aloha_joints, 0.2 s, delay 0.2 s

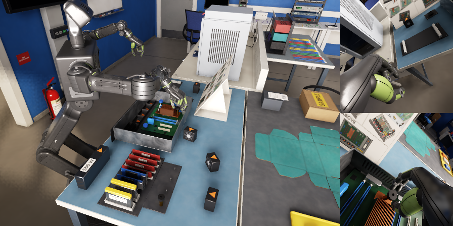R joints 97 38 -104 110 55 -88 106, 511 -171 85, 1 -1 -100, 87 -50 1, 24, tips 7 28 123, 27 64 125, 9 70 126, -10 43 56, -22 41 51. L joints 118 103 -96 125 92 -74 8, 349 400 194, 0 0 -100, -96 26 0, 15, tips 15 -26 124, 15 -68 125, 6 -43 74, -10 -40 66, -21 -39 59. Torso joints 412. Base. Camera 226 -1188 745, 19 81 -56, 98 -21 3
[2.057, 1.806, -1.674, 2.190, 1.605, -1.296, 0.143, 0.15, 0.015, -0.026, 0.124, 0.015, -0.068, 0.125, 0.006, -0.043, 0.074, -0.010, -0.040, 0.066, -0.021, -0.039, 0.059, 1.686, 0.660, -1.816, 1.927, 0.952, -1.541, 1.848, 0.25, 0.007, 0.028, 0.123, 0.027, 0.064, 0.125, 0.009, 0.070, 0.126, -0.010, 0.043, 0.056, -0.022, 0.041, 0.051, 0.412, 0.000, 0.000, 0.000]

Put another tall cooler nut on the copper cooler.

[2.056, 1.805, -1.676, 2.186, 1.605, -1.294, 0.139, 0.15, 0.015, -0.025, 0.125, 0.015, -0.067, 0.125, 0.006, -0.043, 0.073, -0.010, -0.040, 0.066, -0.021, -0.039, 0.058, 1.686, 0.655, -1.816, 1.923, 0.956, -1.541, 1.847, 0.37, 0.015, 0.022, 0.124, 0.024, 0.073, 0.125, 0.007, 0.072, 0.126, -0.010, 0.041, 0.065, -0.021, 0.039, 0.058, 0.412, 0.000, 0.000, 0.000]
